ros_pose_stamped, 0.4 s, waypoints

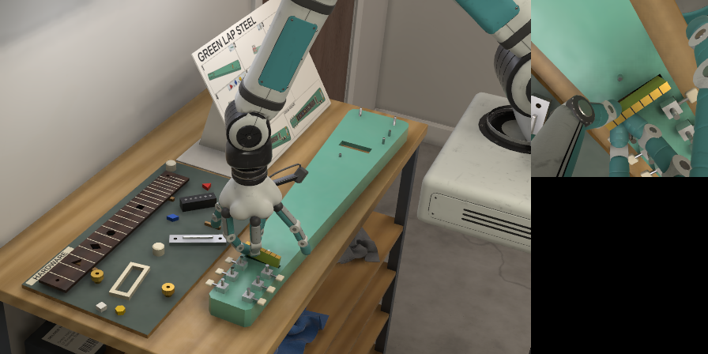R 453 167 70, -4 -7 -100, 0 100 -7, 6, tips 0 -11 147, 90 -29 145, 7 9 147, -7 9 147, -90 -29 145. Base. Camera -56 1243 976, 35 -77 -54, -90 -44 4
pose: {position: {x: 0.4525, y: 0.1669, z: 0.0704}, orientation: {x: 0.000, y: -0.999, z: 0.037, w: 0.018}}
gripper: {position: 0.0061}
thumb: {thumb_x: 0.0000, thumb_y: -0.0108, thumb_z: 0.1466}
index: {index_x: 0.0897, index_y: -0.0293, index_z: 0.1448}
middle: {middle_x: 0.0065, middle_y: 0.0092, middle_z: 0.1466}
ring: {ring_x: -0.0068, ring_y: 0.0088, ring_z: 0.1467}
little: {little_x: -0.0896, little_y: -0.0291, little_z: 0.1452}
base: {forward: 0.0000, left: 0.0000, turn_left: 0.000}

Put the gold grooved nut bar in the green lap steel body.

pose: {position: {x: 0.4523, y: 0.1670, z: 0.0661}, orientation: {x: -0.028, y: -0.999, z: 0.033, w: 0.020}}
gripper: {position: 0.0000}
thumb: {thumb_x: 0.0000, thumb_y: -0.0033, thumb_z: 0.1424}
index: {index_x: 0.0900, index_y: -0.0292, index_z: 0.1449}
middle: {middle_x: 0.0028, middle_y: 0.0037, middle_z: 0.1432}
ring: {ring_x: -0.0023, ring_y: 0.0026, ring_z: 0.1428}
little: {little_x: -0.0898, little_y: -0.0293, little_z: 0.1450}
